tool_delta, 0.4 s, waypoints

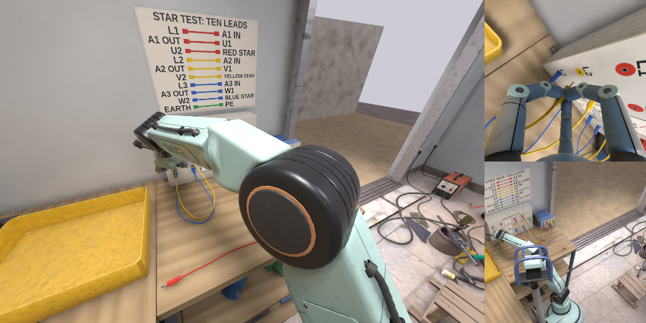R -262 319 522, -25 73 63, 67 -34 66, 6, tips 0 -12 133, 6 3 130, -11 9 133. Base. Head -24 30. Camera 1307, 0 51 86, 100 0 0

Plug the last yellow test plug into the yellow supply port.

R512503514499501502494t500503497i500500501m504496497 B500500500 E500500
